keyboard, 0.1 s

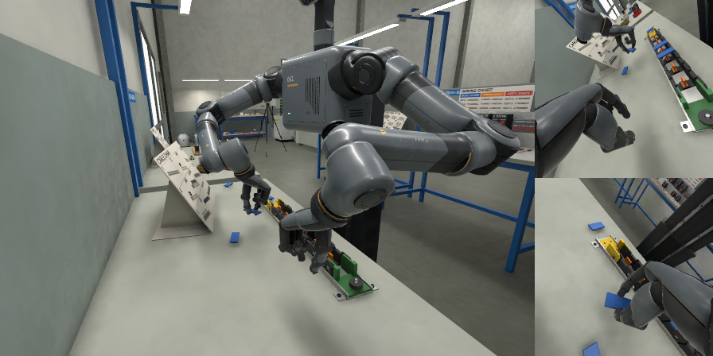R -56 337 818, -13 99 -7, 75 14 64, 8, tips 15 29 123, 25 63 124, 6 44 65, -13 42 57. L 65 289 438, -3 100 3, 62 4 -78, 12, tips 17 -26 123, 25 -66 125, 6 -44 75, -13 -40 67. Base. Camera 410, -1 27 96, 100 3 0

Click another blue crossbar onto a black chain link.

R> d14 r8 s15 k4 q6 j2 x8
